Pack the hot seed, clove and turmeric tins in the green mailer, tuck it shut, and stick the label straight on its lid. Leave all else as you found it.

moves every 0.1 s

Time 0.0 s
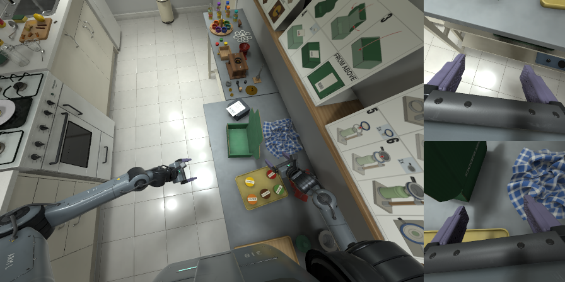C569 R587693301480569570591487539094e612627179 L472698285556577529531513406094e377607229

hold
B500501498
B501505493
B502510487
B503516480
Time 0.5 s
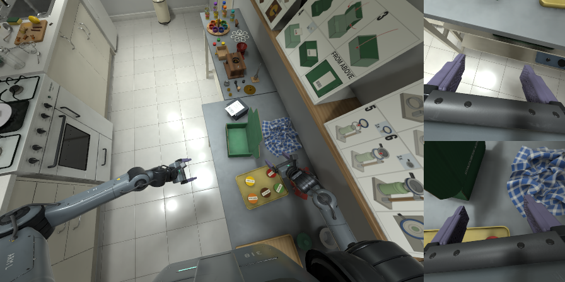C569 R587693301480569570591487539094e613627180 L473698285556577529531513406094e378607228

B504521473
B505525467
B506529461
B507534455
B508538449
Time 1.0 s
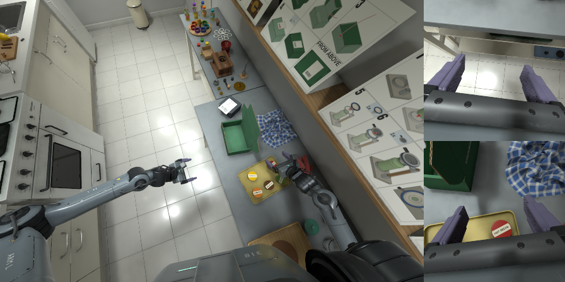C569 R587693301480569570591487540094e614627181 L473698285556577529531513406094e379607227

B509542444
B510545440
B512549435
B513552431
B513554428
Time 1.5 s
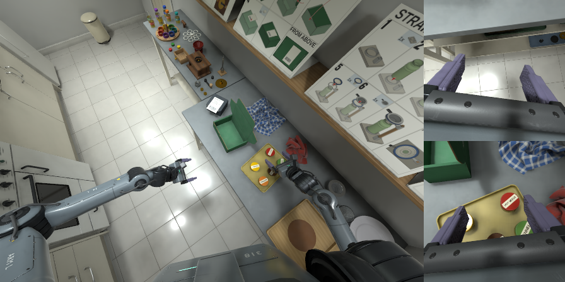C569 R587693301480569570591487540094e615627182 L472698285556577529531513406094e380607226

B513556425
B514558422
B515559420
B515560419
B515561418
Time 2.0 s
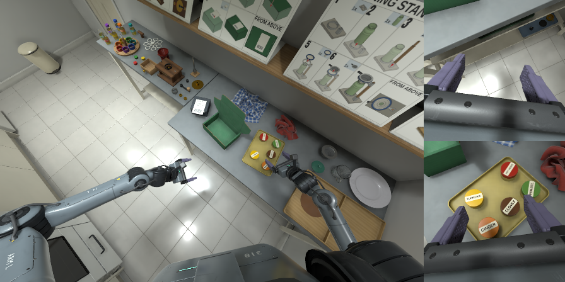C569 R587693301480569570591487540094e616627182 L473698285556577529531513406094e380607225

B515562418
B515562418
B515561418
B515559420
B515558422
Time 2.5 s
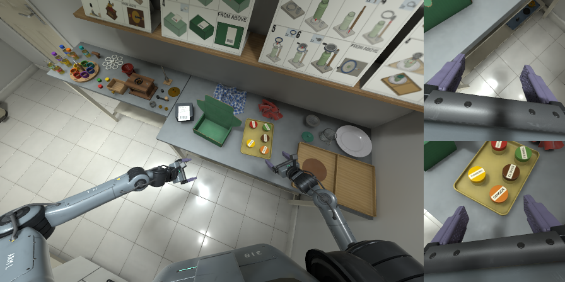C569 R587693301480569570591487540094e615627182 L473698285556577529531513406094e380607226

B514557424
B513555427
B512552431
B511548434
B510545438
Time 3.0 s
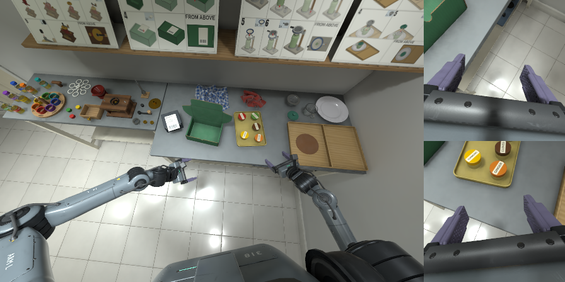C569 R587693301480569570591487540094e615627181 L472698285556577529531513406094e379607226

B510543443
B509539448
B507535454
B506531460
B505526465
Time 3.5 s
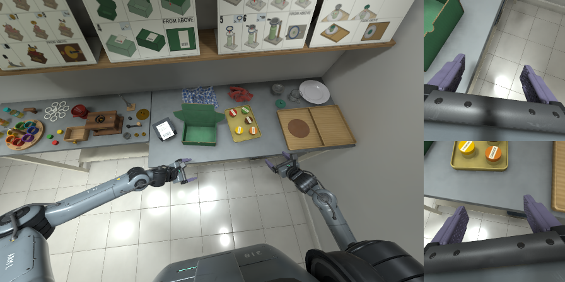C569 R587693301480569570591487539094e613627180 L472698285556577529531513406094e378607228

B504521471
B503516478
B502511485
B501506492
hold
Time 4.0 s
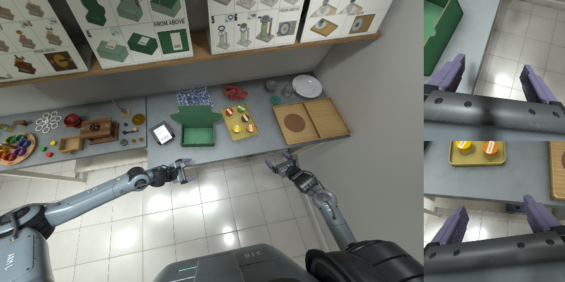C569 R587693301480569570591487539094e612627179 L472698285556577529531513406094e377607229

hold
R494496510499497502476 L495493508500499499476
R487492523498494504500 L488485517501497497500
R479488537497491506500 L481476529501496495500
R474486544496489508500e516511560 L477471534501495494500
